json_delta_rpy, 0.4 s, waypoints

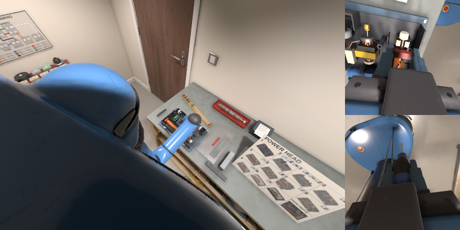R 140 -219 797, 0 0 -100, -9 -100 0, 30. L 424 214 925, 0 0 -100, -100 2 0, 36. Base. Head 44 56. Camera 81 50 1728, 40 39 -83, 70 -72 0

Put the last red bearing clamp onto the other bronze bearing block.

{"right": {"position": {"x": 0.0, "y": -0.1, "z": 0.2}, "grip": 0.00}, "left": {"position": {"x": -0.3, "y": -0.4, "z": -30.7}, "rotation": {"roll": 0.0, "pitch": -0.1, "yaw": 0.0}, "grip": 0.01}}
